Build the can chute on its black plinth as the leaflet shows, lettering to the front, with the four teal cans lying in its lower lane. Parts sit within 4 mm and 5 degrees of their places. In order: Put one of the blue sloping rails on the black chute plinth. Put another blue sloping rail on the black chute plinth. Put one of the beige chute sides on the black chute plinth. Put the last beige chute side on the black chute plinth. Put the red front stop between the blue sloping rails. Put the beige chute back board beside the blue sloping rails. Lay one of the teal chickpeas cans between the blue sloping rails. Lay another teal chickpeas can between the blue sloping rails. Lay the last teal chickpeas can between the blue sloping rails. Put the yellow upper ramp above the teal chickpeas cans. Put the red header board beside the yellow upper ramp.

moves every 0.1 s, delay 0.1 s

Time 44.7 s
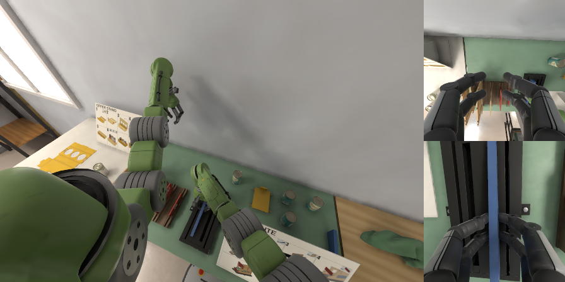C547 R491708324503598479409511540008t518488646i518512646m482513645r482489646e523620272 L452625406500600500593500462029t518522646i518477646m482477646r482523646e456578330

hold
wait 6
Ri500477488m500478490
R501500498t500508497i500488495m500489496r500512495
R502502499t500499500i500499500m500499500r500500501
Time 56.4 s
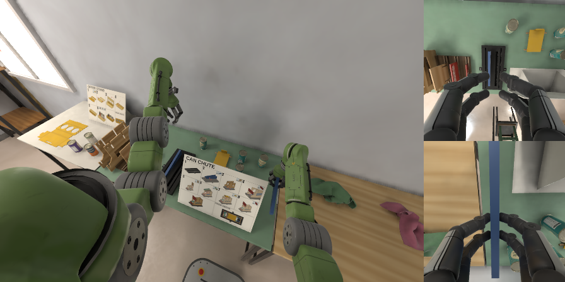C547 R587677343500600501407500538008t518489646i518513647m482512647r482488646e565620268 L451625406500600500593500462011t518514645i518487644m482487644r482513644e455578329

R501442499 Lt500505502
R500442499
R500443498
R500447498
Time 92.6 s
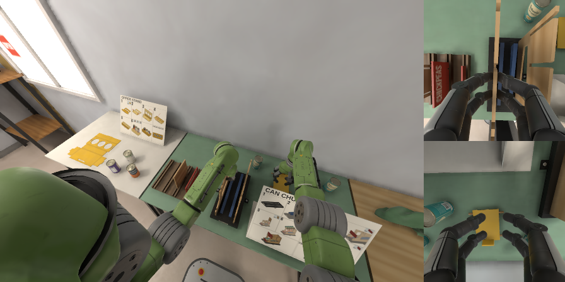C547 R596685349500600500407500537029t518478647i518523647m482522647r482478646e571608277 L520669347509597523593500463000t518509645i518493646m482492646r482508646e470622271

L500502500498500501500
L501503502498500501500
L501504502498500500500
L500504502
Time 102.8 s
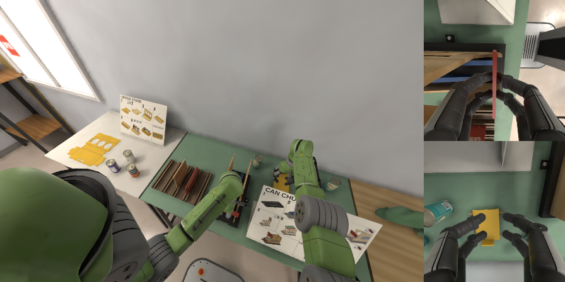C547 R596684349500600500407500537029t518478647i518523647m482522647r482478646e571607277 L518688312501600501461501408000t518508646i518492646m482492646r482508646e462632258

L499505499
L500505499
L500505499
L500505499
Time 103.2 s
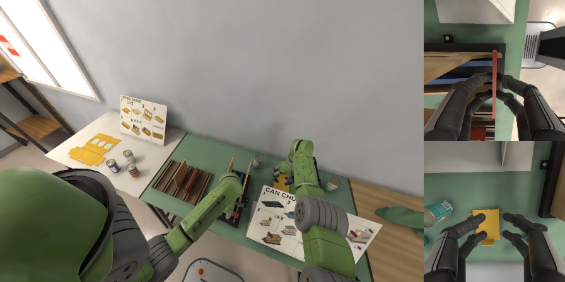C547 R596684349500600500407500537029t518478647i518523647m482522647r482478646e571607277 L518690312501600501461501408000t518508646i518492646m482492646r482508646e462633258

L499505499
L499504499
L499504499
L500505499
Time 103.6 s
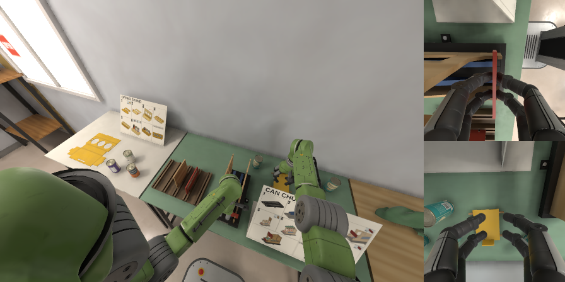C547 R596684349500600500407500537029t518478647i518523647m482522647r482478646e571607277 L518692312501600501460501408000t518508646i518492646m482492646r482508646e461633258

L500505499
L500505499
L499505499
L499505499
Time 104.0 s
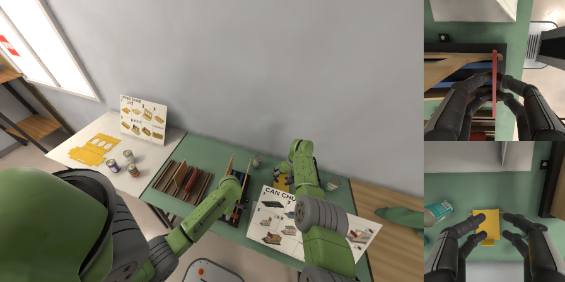C547 R596684349500600500407500537029t518478647i518523647m482522647r482478646e571607277 L518695311501600501460501408000t518508646i518492646m482492646r482508646e461634258

L499505499
L500505499i500524487m500528484r500477488
L500505500
L500505500
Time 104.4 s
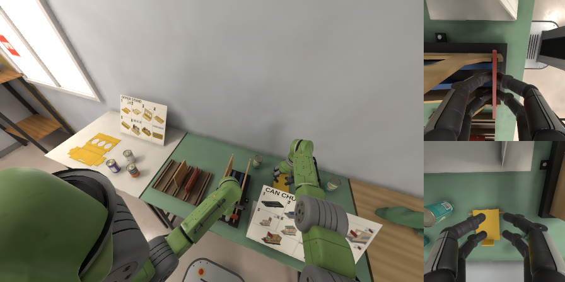C547 R596684349500600500407500537029t518478647i518523647m482522647r482478646e571607277 L518697312501600501460501408000t518508646i518492646m482492646r482508646e462635258

L499505500
L499505499
L499505499
L499505499
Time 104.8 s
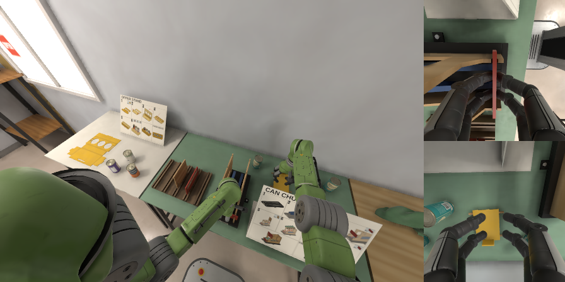C547 R596684349500600500407500537029t518478647i518523647m482522647r482478646e571607278 L518699312501600501460501408000t518508646i518492646m482492646r482508646e461635258

L499505500
L499505500
L499504499
hold
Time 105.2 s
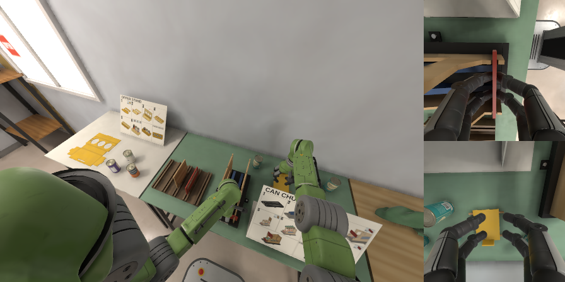C547 R596684349500600500407500537029t518478647i518523647m482522647r482478646e571607278 L518701312501600501461501408000t519508646i518492646m482492646r482508646e461636258

hold
hold
Rt500495500i500505500m500505500r500495501 Lt500491496i500512495m500515493r500488495
Rt500490500i500510500m500511500r500489501 Lt500499500i500501500m500501500r500499500
Rt500485500i500515500m500516500r500484500 Lt500501500i500499500m500499500r500501500
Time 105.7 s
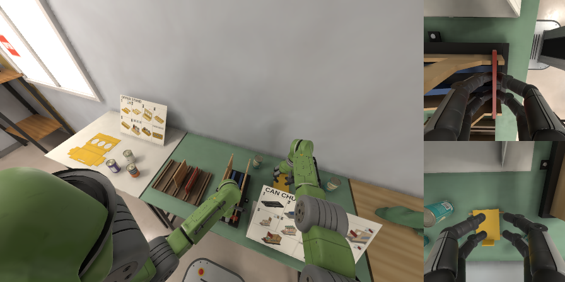C547 R596684349500600500407500537033t518475647i518525647m482524647r482476647e571607278 L518701312501600501460501408001t519508646i518491646m482492646r482509646e461636258

Rt500488500i500513500 Lt500502500i500499500m500499500r500501500
Lt500502499i500498499m500499499r500502499
Lt500503499i500498499m500498499r500502499
Lt500506500i500493500m500492500r500507500
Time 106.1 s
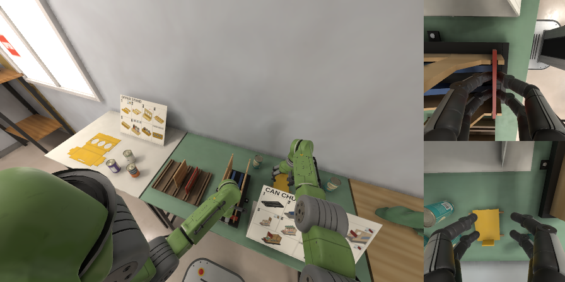C547 R596684349500600500407500537060t518462647i518538647m482538647r482462647e571607277 L518702312501600501460501408006t519511646i518489647m482490647r482511646e461636258

Rr500499500 Li500494500m500493500
Lt500504501r500504501
Lm500498500
hold
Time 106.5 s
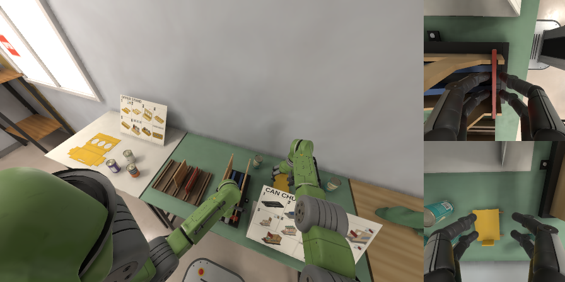C547 R596684349500600500407500537061t518461647i518539647m482538647r482461647e571607277 L518701312501600501460501408018t519516647i518483646m482483646r482517647e461636258

hold
L500495500
L500486500
Re500498501 L498477495500499500500t500502500i500499500m500498500r500502500e498498498
L494470487501496501500
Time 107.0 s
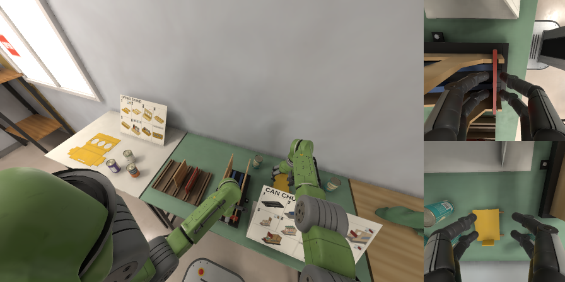C547 R596684349500600500407500537061t518461647i518539647m482538647r482461647e571607277 L518696311501600501461501408018t519517647i518483646m482483646r482517647e461635257

L487471484501492501500
L478476485501487502500
L470482492501482502500
L466484500500480503500
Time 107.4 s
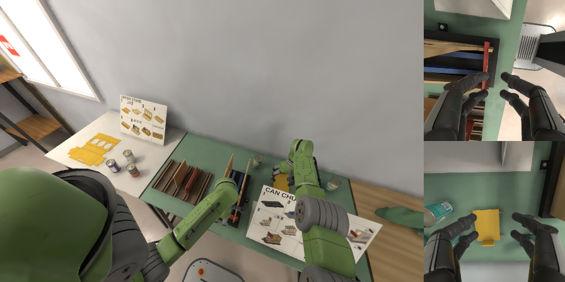C547 R596684349500600500407500537061t518461647i518539647m482539647r482461647e571607278 L510686306499600503477503403021t519518647i518482646m482481646r482518647e454631252

L467486510500480503500
L471486518500480503500
L476486526500480503500
L482486533499480504500
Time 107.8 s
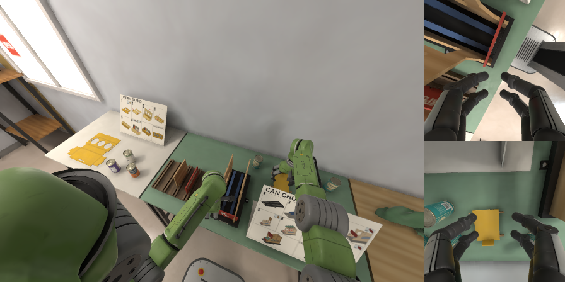C547 R597684349500600500407500537061t518461647i518539647m482539647r482461647e571607278 L498680313495600502506502400021t519518647i518482646m482481646r482519647e455628251

L487486538499480504500
Re500499501 L489486539500480504500e519494534
L488486540500480504500e517492535
Re500502500 L488485540500480503500e516489537
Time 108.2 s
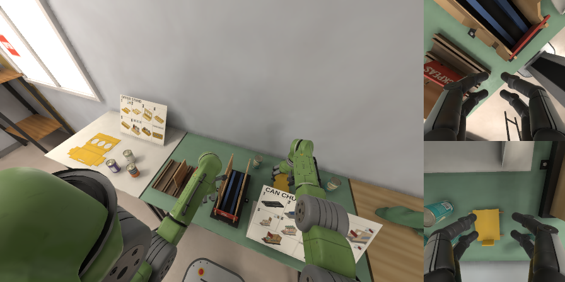C547 R596684349500600500407500537061t518461647i518539647m482539647r482461647e571607277 L493675329490599498534501406021t519518647i518482646m482481646r482519647e463625263

L485485539500480502500e512488536
L480486537501481501500e507490533
L474486534502481500500e502491528
L468487530503480499500
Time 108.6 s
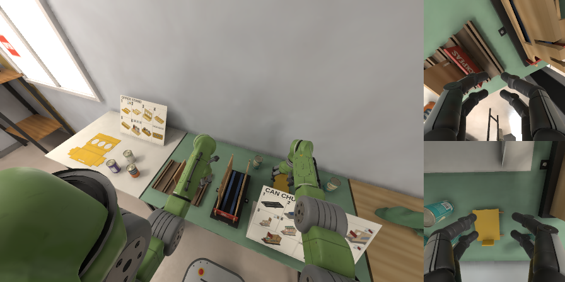C547 R596685349500600500407500537061t518461647i518539647m482539647r482461647e571608277 L485670345490599494559502419021t519518647i518482646m482481646r482519647e466621277

L465488526503480498500
L463488524504481497500
L463488524504481497500
L463489524504481497500
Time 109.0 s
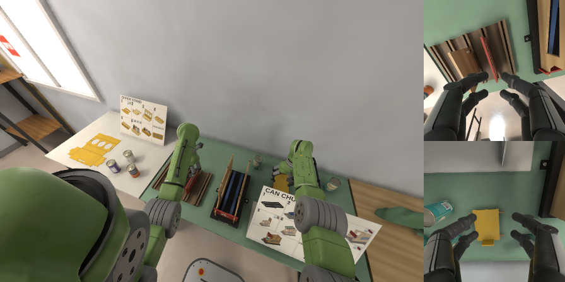C547 R596685349500600500407500537061t518461647i518539647m482539647r482461647e571608277 L470666357495600496580501439021t519518647i518482646m482481646r482519647e463618284

L465492522504482497500
L470497519504484497500
Re501498502 L479504513503489498500e493505511
L489514506501494500500
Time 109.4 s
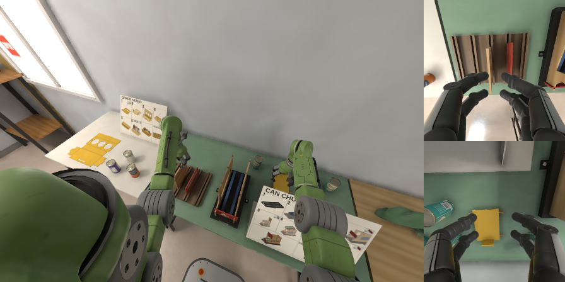C547 R597685349500600500407500537061t518461647i518539647m482539647r482461647e571607277 L458664365501600499591499459021t519518647i518482646m482481646r482519647e459616289

L496518501
L499515499
L500509498501500500500
hold
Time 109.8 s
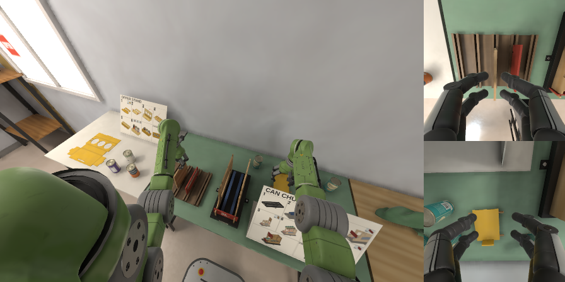C547 R596685349500600500407500537061t518461647i518539647m482539647r482461647e571607277 L457670366500600500592500461021t519518647i518482646m482481646r482519647e458619290

hold
hold
L501500499
hold
hold
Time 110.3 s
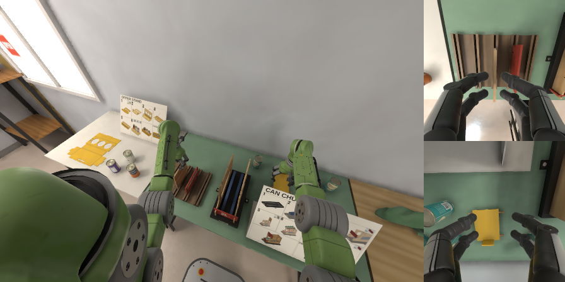C547 R596684349500600500407500537061t518461647i518539647m482539647r482461647e571607277 L457671366500600500592500461021t519518647i518482646m482481646r482519647e458619289

R501499498
hold
hold
hold
L500505497
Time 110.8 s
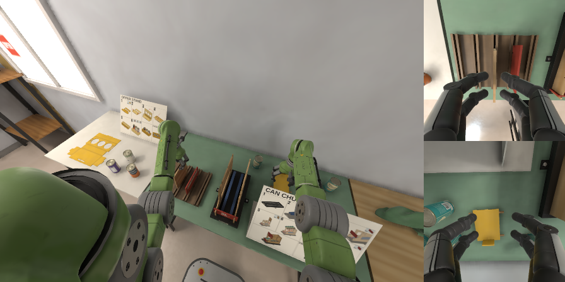C547 R597684349500600500407500537061t518461647i518539647m482539647r482461647e571607277 L457671366500600500592500461021t519518647i518482646m482481646r482519647e458619289

L500512496501499500500
L500519496
L500522498t500497500i500502500m500502500r500497500
L500519498t500495500i500504500m500504500r500495500
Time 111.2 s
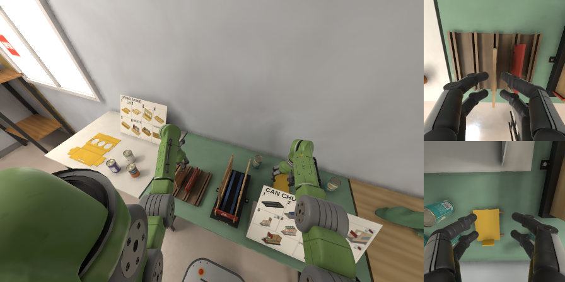C547 R597684349500600500407500537061t518461647i518539647m482539647r482461647e571607277 L457678365500600500592500462020t519518647i518482646m482481646r482518647e458622288

L500513499t500495500i500504500m500504500r500495500
L500506499t500495500i500504500m500504500r500495500
Lt500495500i500504500m500505500r500495500
Lt500495500i500504500r500495500
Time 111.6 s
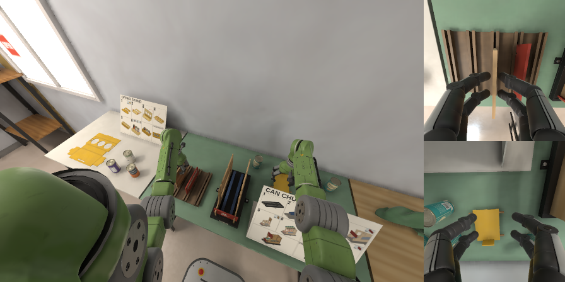C547 R597684349500600500407501537061t518461647i518539647m482539647r482461647e571607277 L457682365500600501592500462009t519511647i518487646m482486646r482512647e458624287

Lt500495500i500504500m500505500r500494500
Lt500495500i500505500m500505500r500494500
Lt500500499i500500501m500505500r500494500
Lt500494497i500509496m500509496r500491496
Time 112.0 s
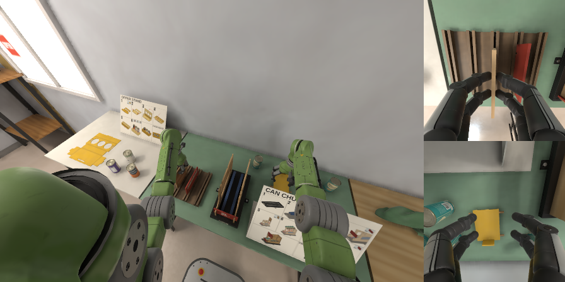C547 R597684349500600500407500537061t518461647i518539647m482539647r482461647e571607277 L457681365500600501592500462004t519508647i518488647m482489647r482508648e458624287

Lt500487493i500519490m500518490r500482489
Lt500482491i500527485m500526485r500474484
Li500525486m500525486r500475485
L500494498r500476486
L500486498
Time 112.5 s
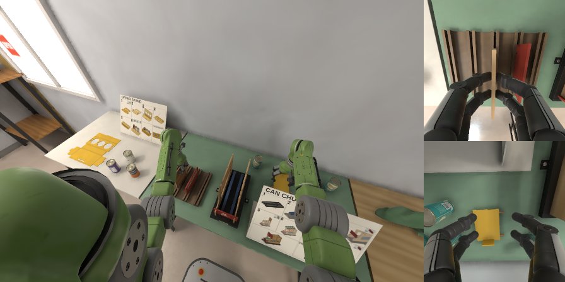C547 R597684349500600500407501537061t518461647i518539647m482539647r482461647e571607277 L457682365500600501592500462000t519506646i518490646m482491646r482507646e458624287

L503475500500502501500
L508463502500505501500
L514457504500510501500
L521457505500515500500e507482512
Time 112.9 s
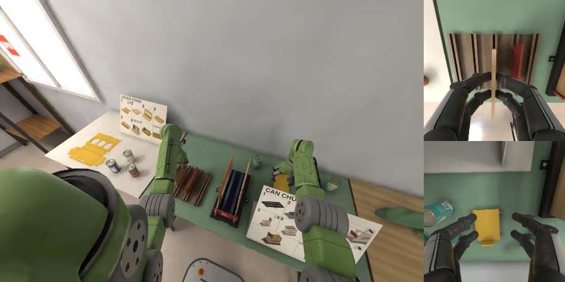C547 R597684349500600500407501537061t518461647i518539647m482539647r482461647e571607277 L459670366499600501590501457000t519506646i518490646m482491646r482507646e460618289

L527461506500518500500e509484514
Re500502500 L530464506500519501500
L532468505500520501500
L534471504500520500500
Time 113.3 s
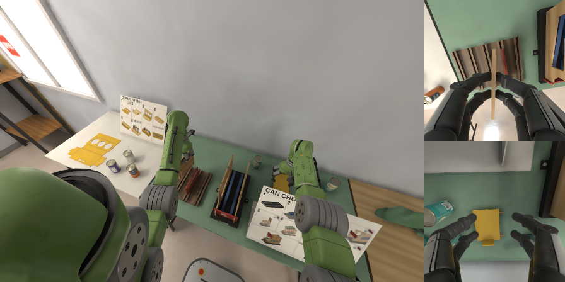C547 R597685349500600500407500538061t518461647i518539647m482539647r482461647e571608277 L470655368498600502576502435000t519506646i518490646m482491646r482507646e464612293

R500499499 L536473503500519499500
L537476502500519499500
L537477501500520499500
L538476501500520499500
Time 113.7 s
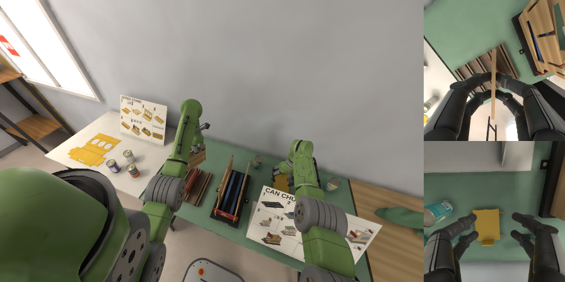C547 R597685349500600500407501537061t518461647i518539647m482539647r482461647e571608277 L485645370499600502555502417000t519506646i518490646m482491646r482507646e469605297

L538476501500519500500
L537476501500519500500
L537477501500519499500
L538478501499519499500
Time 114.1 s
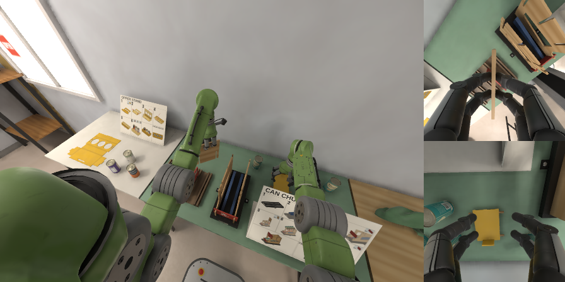C547 R597685349500600500407501537061t518461647i518539647m482539647r482461647e571608277 L501635371500600502530502405000t519506646i518490646m482491646r482507646e476597301

Re501500502 L539481501500520499500e519473511
L540484500500520499500e520479511
L541488499500519500500e522488512
L542493499500519500500e524492512
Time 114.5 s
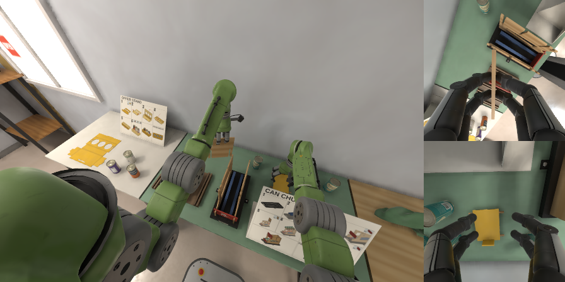C547 R597686349500600500407501537061t518461647i518539647m482539647r482461647e571610277 L517629371501600501502501400000t519506646i518490646m482491646r482507646e485590305

L542494499500519499500e524491510
L542496499500519499500e525493510
Re501496502 L538499499500518499500e524497511
L532502499501515500500
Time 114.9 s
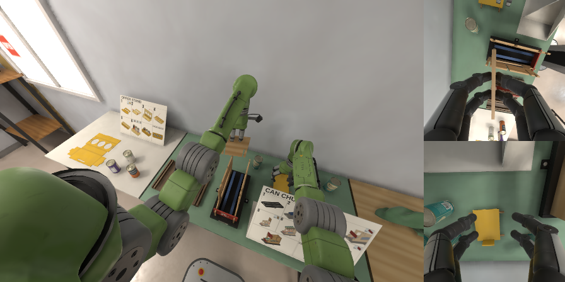C547 R596685349500600500407501537061t518461647i518539647m482539647r482461647e571609276 L535626371500600500474500403000t519506646i518490646m482491646r482507646e495585309

L522507499501511499500
L511512498
L502513499501502499500
L499510499
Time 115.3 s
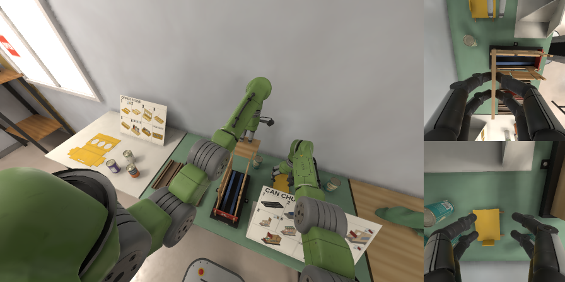C547 R596685349500600500407500537061t518461647i518539647m482539647r482461647e570608276 L543630371501600500462500407000t519506646i518490646m482491646r482507646e498588310

L498506499
hold
hold
hold
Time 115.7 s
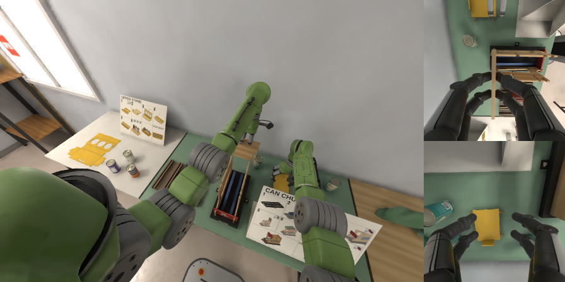C547 R596685349500600500407500537061t518461647i518539647m482539647r482461647e571608276 L543633371501600500461501408000t519506646i518490646m482491646r482507646e499590310

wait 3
L498498498
hold
L499499498
hold
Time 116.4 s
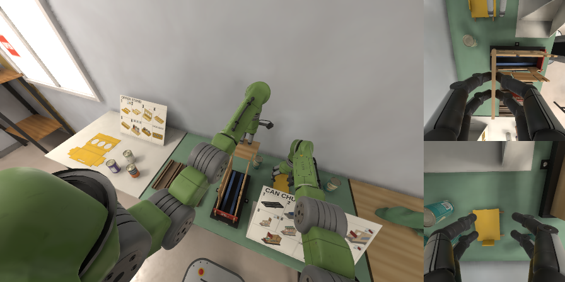C547 R596685349500600500407500537061t518461647i518539647m482539647r482461647e571608277 L543632371501600500461501408000t519506646i518490646m482491646r482507646e498590310

hold
L498500500499500501500
L496500501499500502500
hold
L498500499
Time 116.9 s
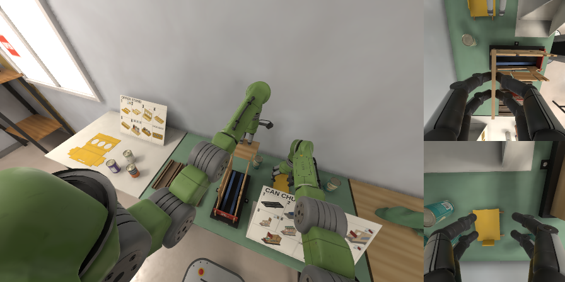C547 R596685349500600500407500537061t518461647i518539647m482539647r482461647e571608277 L543633372499600499461499408000t519506646i518490646m482491646r482507646e499589311

hold
hold
hold
L500499498500501500500
L500500498
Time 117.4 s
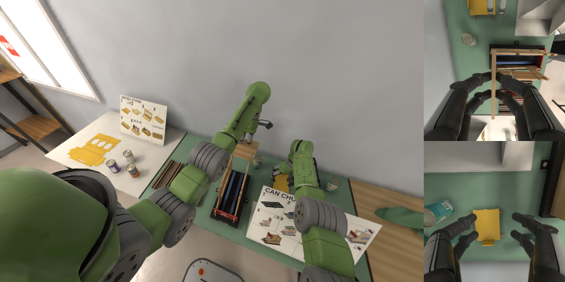C547 R596685349500600500407500537061t518461647i518539647m482539647r482461647e571608277 L543633372499600499461499408000t519506646i518490646m482491646r482507646e499589311

L500502498
L499504498
L499506498
L499507499
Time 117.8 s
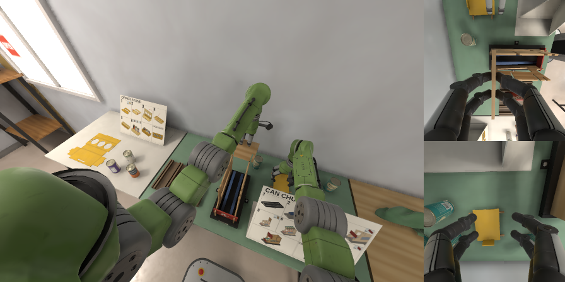C547 R596685349500600500407500537061t518461647i518539647m482539647r482461647e571608276 L543635371499600499461499408000t519506646i518490646m482491646r482507646e499590310

L499510499
L499512499
L499515498
L499516498501500499500
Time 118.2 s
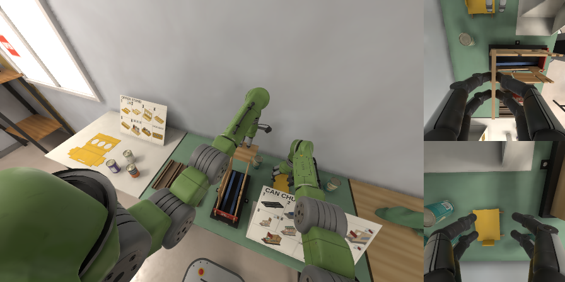C547 R596685349500600500407500537061t518461647i518539647m482539647r482461647e571608276 L543640371499600499461499408000t519506646i518490646m482491646r482507646e499593310

L499518498
L499517499t500485492i500525486
L499516499
L499513499
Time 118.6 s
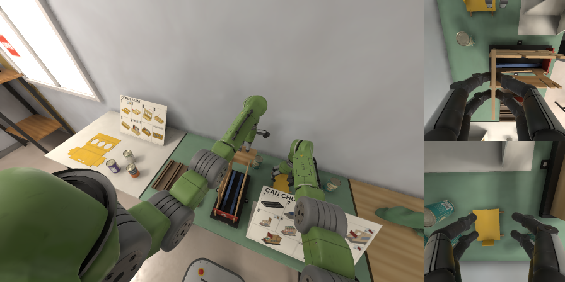C547 R596685349500600500407500537061t518461647i518539647m482539647r482461647e571608277 L543648371500600500461500408000t519506646i518490646m482491646r482507646e498598309

L499507498
hold
hold
hold
L499500499
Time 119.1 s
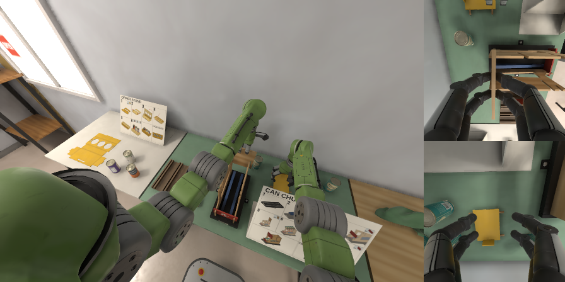C547 R596685349500600500407500537061t518461647i518539647m482539647r482461647e571608277 L543650371500600500461500408000t519506646i518490646m482491646r482507646e498599309

L499503499
Re501498503 L499505499e502505503
L499505499
L499505498
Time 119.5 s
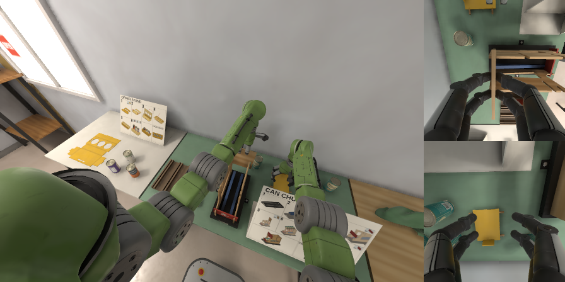C547 R596684349500600500407500537061t518461647i518539647m482539647r482461647e571608277 L543651371500600500461500408000t519506646i518490646m482491646r482507646e498600309

L499504498
L498505498
L499505499
L499505499
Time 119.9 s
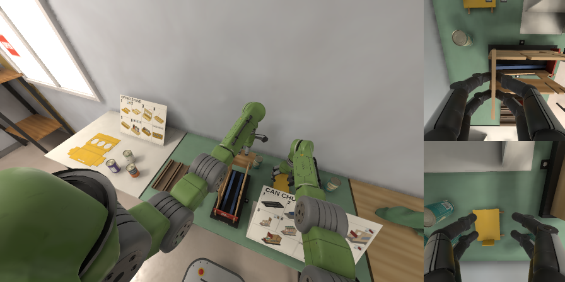C547 R596684349500600500407500537061t518461647i518539647m482539647r482461647e571608277 L543654371500600500461500408000t519506646i518490646m482491646r482507646e498602309

L499505499
L499505498
L499505498
L499504499
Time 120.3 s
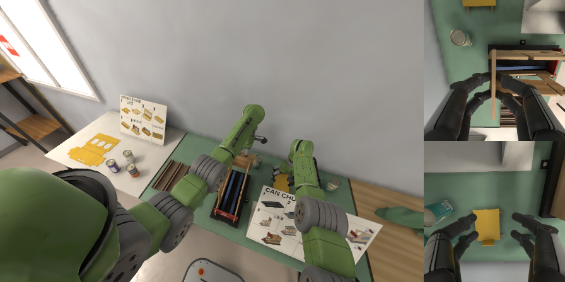C547 R596684349500600500407500537061t518461647i518539647m482539647r482461647e571608277 L543656371500600500461500408000t519506646i518490646m482491646r482507646e498603309

hold
hold
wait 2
L499504498
L499509498
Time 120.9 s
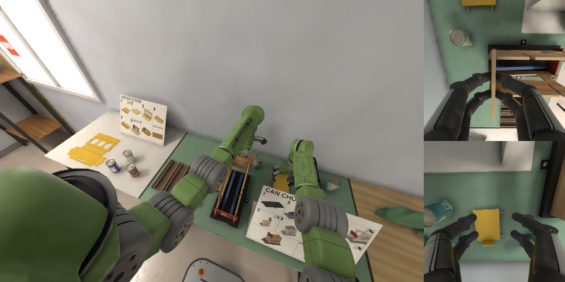C547 R596684349500600500407500537061t518461647i518539647m482539647r482461647e571608277 L543657371500600500461500408000t519506646i518490646m482491646r482507646e498603309

L499514498
L500516499
L499518499
L499516499
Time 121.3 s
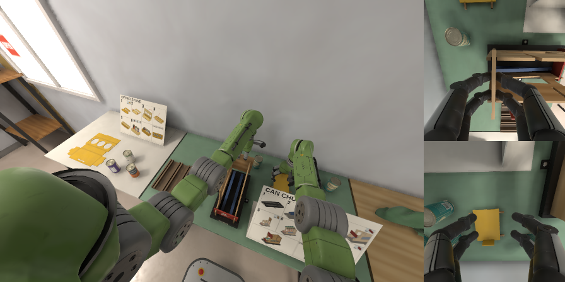C547 R596684349500600500407500537061t518461647i518539647m482539647r482461647e571608277 L543664371500600500461500408000t519506646i518490646m482491646r482507646e498606309

L499513499
L499511498
L499508499
L499506499
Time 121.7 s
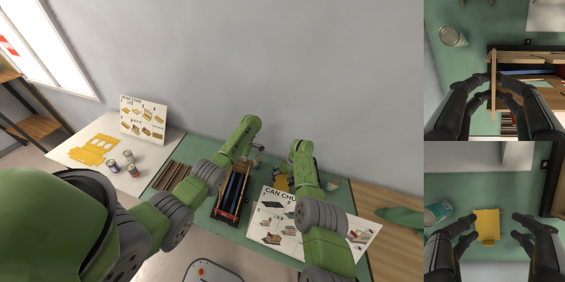C547 R596684349500600500407500537061t518461647i518539647m482539647r482461647e571608277 L543670371500600500461500408000t519506646i518490646m482491646r482507646e497608308

L499503499
L499501498
hold
L499501499500500501500
